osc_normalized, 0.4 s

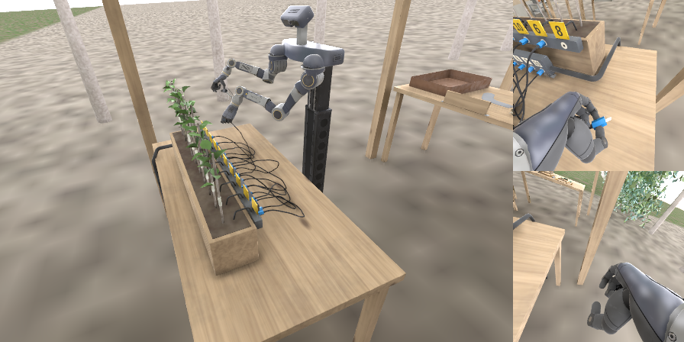R 424 -544 220, 10 28 -96, 94 -35 0, 16, tips 17 25 106, 17 69 107, 7 44 74, -10 40 66, -21 39 60. L 489 -215 116, 15 -47 -87, -74 -64 22, 3, tips 18 -33 106, 19 -58 107, 6 -44 64, -9 -41 57, -21 -41 52. Base. Camera 932 1514 854, -30 -78 -55, -92 38 -5

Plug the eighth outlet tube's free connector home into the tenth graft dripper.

[0.000, 0.000, 0.000, 0.000, 0.000, 0.000, 0.67, 0.000, 0.000, 0.000, 0.000, 0.000, 0.000, 0.000, 0.000, 0.000, 0.000, 0.000, 0.000, 0.000, 0.000, 0.000, 0.147, 0.301, 0.223, -0.116, 0.124, 0.393, 1.00, -0.004, 0.020, 0.010, -0.007, -0.016, 0.008, 0.000, -0.003, -0.006, -0.005, -0.011, -0.012, -0.001, -0.004, -0.006, 0.000, 0.000, 0.000]
